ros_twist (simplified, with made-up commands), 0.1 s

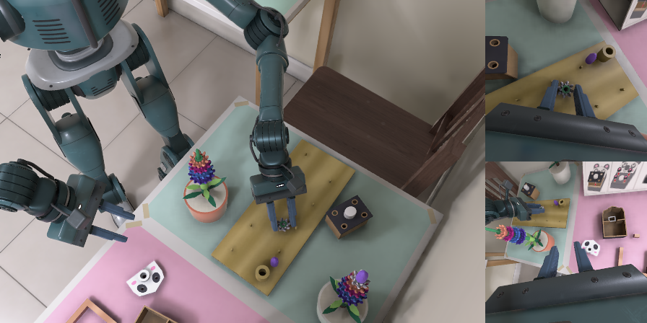R 549 -142 225, 34 51 -79, 63 -75 -21, 30. L 651 154 34, 55 -20 -81, -35 -94 0, 31. Camera 942 -131 1041, -41 26 -88, 56 83 -2

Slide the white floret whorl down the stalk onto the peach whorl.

right_twist: {linear: {x: 0.000, y: 0.000, z: 0.000}, angular: {x: 0.00, y: 0.00, z: 0.00}}
right_gripper: {position: 0.030}
left_twist: {linear: {x: -0.001, y: -0.001, z: 0.012}, angular: {x: 0.00, y: 0.00, z: 0.00}}
left_gripper: {position: 0.028}
